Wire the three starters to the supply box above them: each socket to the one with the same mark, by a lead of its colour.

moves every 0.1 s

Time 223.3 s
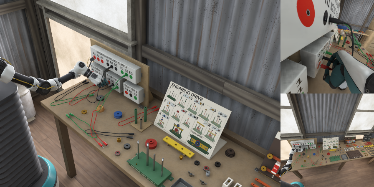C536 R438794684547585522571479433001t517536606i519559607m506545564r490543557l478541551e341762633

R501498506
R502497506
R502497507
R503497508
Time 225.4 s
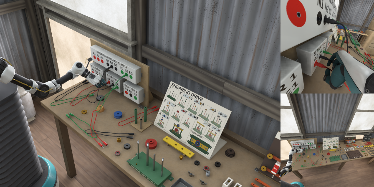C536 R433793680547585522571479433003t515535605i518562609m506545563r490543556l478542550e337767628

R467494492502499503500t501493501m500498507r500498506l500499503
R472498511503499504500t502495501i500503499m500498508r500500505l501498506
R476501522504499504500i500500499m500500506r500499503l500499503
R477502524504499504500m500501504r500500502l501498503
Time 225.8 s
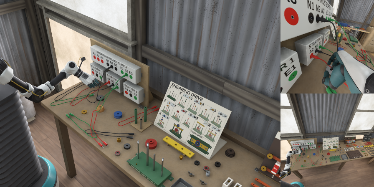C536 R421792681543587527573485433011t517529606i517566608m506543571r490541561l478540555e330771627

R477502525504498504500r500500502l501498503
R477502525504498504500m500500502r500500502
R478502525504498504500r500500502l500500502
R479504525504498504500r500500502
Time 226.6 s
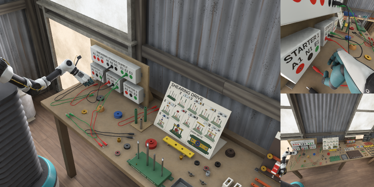C536 R408803703532587537576499435011t517528606i517566608m506543574r490541566l479539559e323767638

R503515505
hold
hold
hold
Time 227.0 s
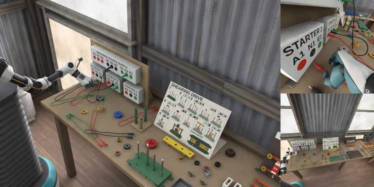C536 R409808704532587537577500436011t517528606i517566608m506543574r490540566l479539559e324766639

hold
R505503506500502500500
R510507512500503500500
R512509514500503500500
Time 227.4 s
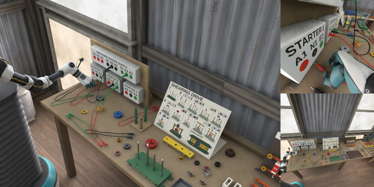C536 R411809706532587536575500434011t517528606i517566608m506543574r490540566l479539559e327762643

R508510511500502500500
R505510507
R502509504
R500505501
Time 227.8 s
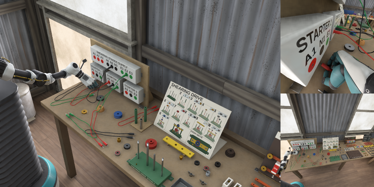C536 R414814710533587536574500432011t517529606i517566608m506543574r490540566l479539559e331755648

hold
hold
Rt500504501i501495501
hold
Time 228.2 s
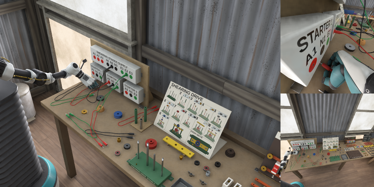C536 R414814710533587536574500433010t518529606i518565608m506543574r490540566l479539559e332754648

R498502499
Rt499502500i500495500
Rt499502500i500495500
Ri500495500
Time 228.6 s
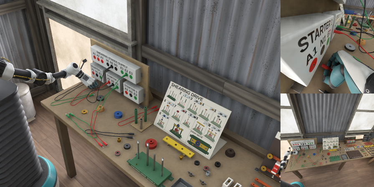C536 R414814710533587536574500433004t518533606i518559608m506543574r490540566l479539559e332754648

Rt500500499i500499499
Rt500504497i501496497m500500498r500501498l500500499
Rt501508496i502493496m500500497r500500497l501500497
Rt500509496i501492496m500500497r500500497
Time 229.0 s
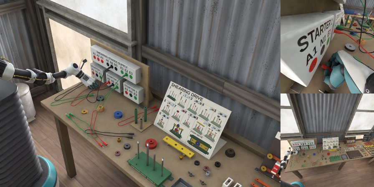C536 R414814710533587536574500433002t518534605i519557607m506544572r490540564l479539558e332754648

Rt500508497i501491496m500500497r500500497
Rm500500497r500500497l500500498
Rt501508497m500500497r500500497l500500498
Rm500500497r500500497l500500498
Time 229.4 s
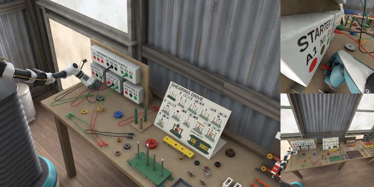C536 R414814710533587536574500433001t518535605i519557607m507544569r490540561l479539555e332754648

Rm500500497r500500497l500501498
hold
R495499496m500500497r500501498l500501498
R489495490
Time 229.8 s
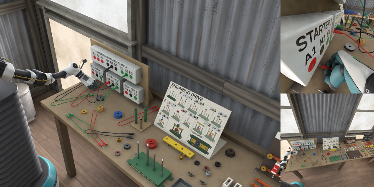C536 R414814709533587536574500433001t518535605i519557607m507544565r490541558l479540552e332755648

R484487485
R483475484t501507497i501492496m500501498r499501499l500501499
R486465484
R490459484t502508496i502491495m500501499
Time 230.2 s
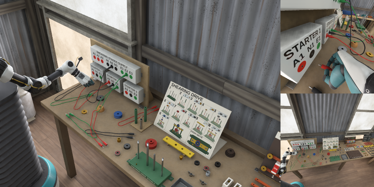C536 R408804703533587536574500433001t518535605i518557607m507545563r490542557l478541551e324765640

R494459484500501500500r500501499
R497464485t501508496
R499468486499501500500
R499469486t501507497i501492496r500501499
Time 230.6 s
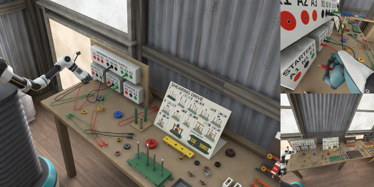C536 R407790697533588535573500432001t518535605i519557607m507545562r490542556l478541551e322768637

R500468488t501503499i500495498
R500468490500501501500t501502499i500496498
R501466492
R501466492500500501500
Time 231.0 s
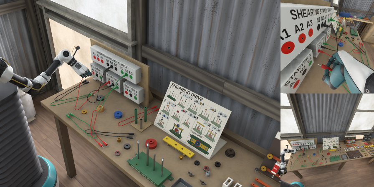C536 R408778693532588535573501431002t518534606i518557608m507545562r490543556l478541551e324767638

R502461494499500503500
R505449497499500504500
R511449504499500505500t500503499
R517462513499500504500
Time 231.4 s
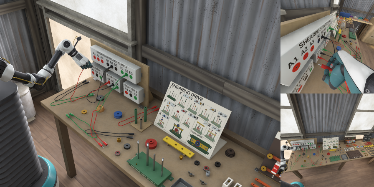C536 R411760693527590534573504432002t518534606i518557608m507545562r490543556l478541551e331760643

R520478519
R518491519
R513497514500500500500
R505499506t501504498
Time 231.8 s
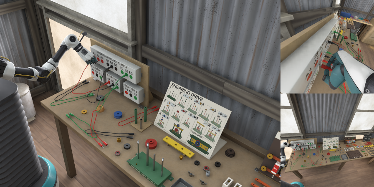C536 R418757700526591533573505431002t518534606i518557608m507545562r490543556l478541551e338750649

Rt501503498
R498498500
hold
hold
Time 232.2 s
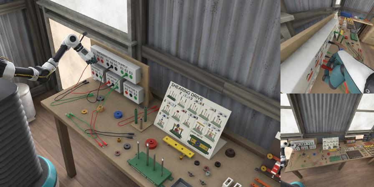C536 R418757700526591534573505432002t518534606i518557608m507545562r490543556l478541551e338749649

hold
hold
R498498499
hold
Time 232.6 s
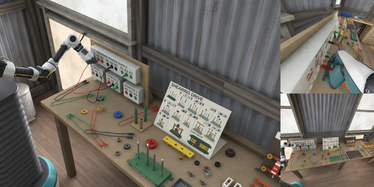C536 R418757700526591534573505432002t518534606i518557608m507545562r490543556l478541551e338750649

hold
hold
hold
hold
R499498500502497499500
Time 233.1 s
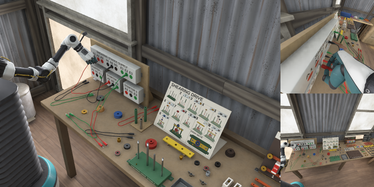C536 R418757700526591534573505432002t518534606i518557608m507545562r490543556l478541551e338750649

R500498500503495498500
R501498500502496498500
R501498501501498499500
R501498502
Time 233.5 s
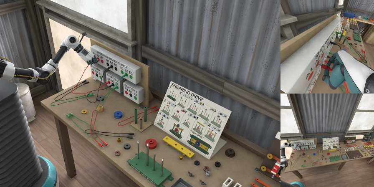C536 R419757701526589538576505435002t518534606i518557608m507545562r490543556l478541551e338751648

R501498503
R501498502
R501498502
hold
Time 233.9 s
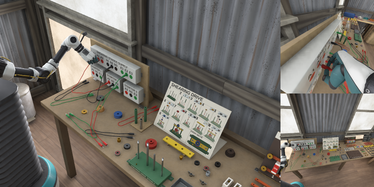C536 R420757702525589538576505436002t518534606i518557608m507545562r490543556l478541551e339750648

hold
Rt500504498i501495497
Rt500503499i501496498
Rt500504499i501495498
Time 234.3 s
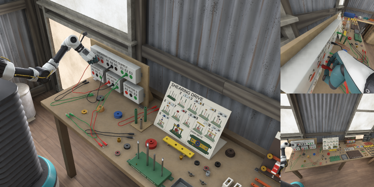C536 R420757702526589538576505436002t518534606i518557607m507545562r490543556l478541551e339750648

Rt501505498i501494497
Rt501506497i501493496
Rt501507497i501492496
Rt502512494i503488493m500500501r500500501
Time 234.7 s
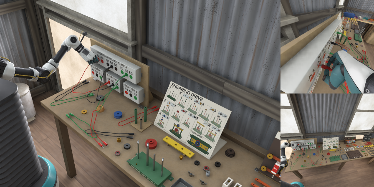C536 R420757702526589538576505436002t518534606i518557607m507545562r490543556l478541551e339750648

R500499501t503520488i504482487
R500499502t504524484i506478483
R501498504t503523485
R501498505t504524485i506476483r500500499
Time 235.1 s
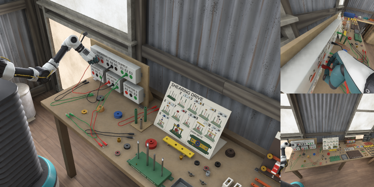C536 R420757702526589538576505435000t518536605i518557607m507545563r490543557l478541551e339750648

R501498506i506476482m500500499
R500498506
R501497506
R502498507
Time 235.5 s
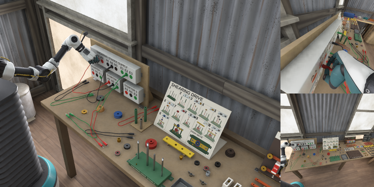C536 R421757703526589537576505435000t518536605i518557608m507545563r490543556l478541551e339748649

R502498508
R502498509
R502498509
R501498508
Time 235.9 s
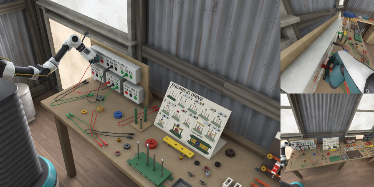C536 R422757704526589537576505435000t517537605i518558608m507545562r490543556l478541551e340747650

R501498508
R501498508
hold
hold
R499498503t504521486i506477483
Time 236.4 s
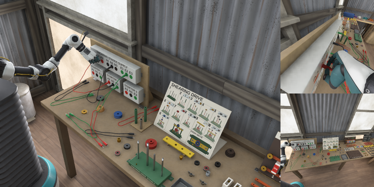C536 R422757704526589537576505435000t517537605i518558608m507545562r490543556l478541551e340747650

R498498499t503517489i505480486
R497498498t502515491i504482488
Rt501511494i503487492
Rt500504498i501495498
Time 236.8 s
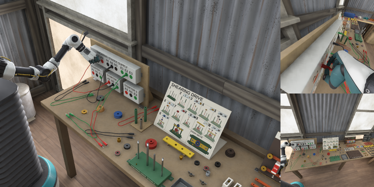C536 R422757704526589538576505435000t518536605i518558609m507545562r490543556l478541551e339748649

R496498499t500499500i500501500
R489498491t500497500i500503500
R481497481500500499500t500500499i500500499
R474497468500501498500t500498500i500501500
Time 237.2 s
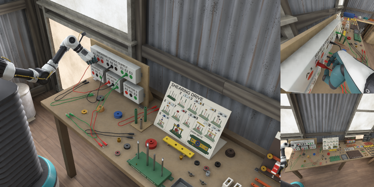C536 R418757700526589538576505435003t518534605i518560609m507545562r490543556l478541551e337752647

R474498461499503497500t499491500i499509499m500499503r500499502l500499501
R483500461499504497500t497480505i497521501m500499506r500499504l501497503
R494501465499504497500t496480511i497524510m500500507r500497505l501498505
R501501468499504498500t497484510m500500506r500499506
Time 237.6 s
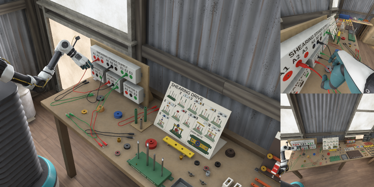C536 R412757685531588536574502432029t516517611i515579612m507544568r490541560l479539554e333762639

R502501469499503498500m500500506
R509500470499503499500t500495502i500501501r500501503l500500502
R516500470500503499500r500500502
R521500471500504500500r500500502l500500502
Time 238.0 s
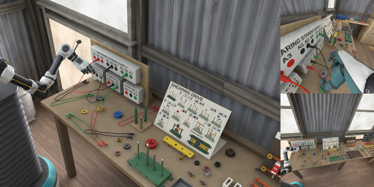C536 R417758671535587534570500429042t514508617i515586618m507544574r490541564l479539557e338766630

R521500471500504500500t501500500l500500502
R521500471500503500500
R521500471500503500500
R522500472500503500500
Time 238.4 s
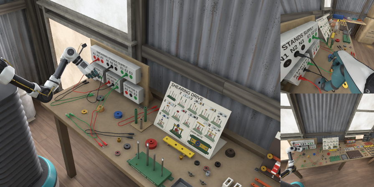C536 R426759660536587533567500426042t515508617i515586618m507544574r490541566l478539559e347766618

R522500472500504500500
R522501472499504499500
R521501471499504499500
R521502471500504500500
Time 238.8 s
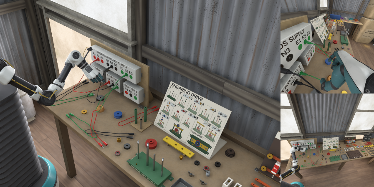C536 R436760648538587530563500422042t515508617i515586618m507544574r490541566l478539559e355764606

R521501471500504500500
R519503470500506500500
R517504470500507500500
R517505470500508500500
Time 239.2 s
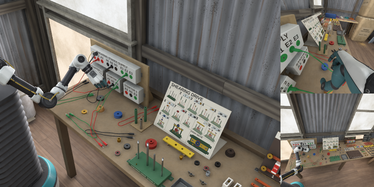C536 R444762636540588527556500417042t515508617i515586618m507544574r490541566l478539559e361760594

R517506469500509499500
R517511462500513499500
R517515455500517500500
R514517454500520500500
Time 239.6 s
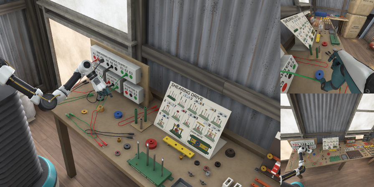C536 R451767622544587520542500409042t515508617i515586618m507544574r490541566l478539559e365756584

R511519457500521500500
R507519460499520500500
R505520460499520500500
R502521459500521500500
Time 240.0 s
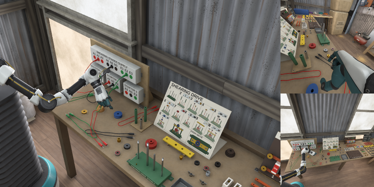C536 R456777602548587505511500401042t515508617i515586618m507544574r490541566l478539559e366753580

R497523459500521500500
R491524459500520500500
R486526458499520500500
R482528458500520500500
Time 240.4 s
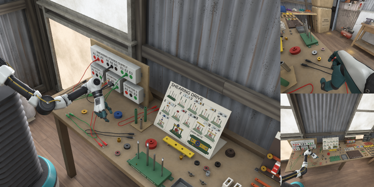C536 R453786587548587493486500401042t515508617i515586618m507544574r490541566l478539559e365752574

R480530458500521500500
R480531461500519500500
R481531465500517500500
R486526473500513500500
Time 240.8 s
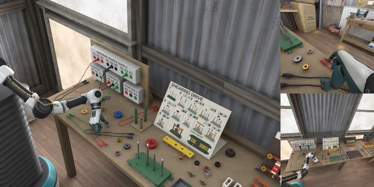C536 R445801569544587479457500410042t515508617i515586618m507544574r490541566l478539559e363753567

R490518482500509500500
R494509492
hold
hold
R499498500
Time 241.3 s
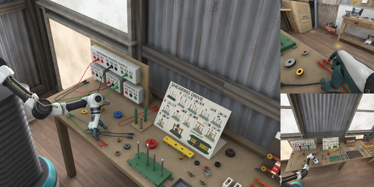C536 R443805565543587477453500412042t515508617i515586618m507544574r490541566l478539559e362753567

R499498500
R502499499501500499500
R507500497504501498500
R511502495506501497500
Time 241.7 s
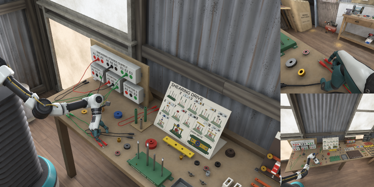C536 R445805565544587479452503412042t515508617i515586618m507544574r490541566l478539559e362753567

R512505495506501497500
R510508496504500497500
R505509498502500498500
R502508499501500499500t500502498i500498500
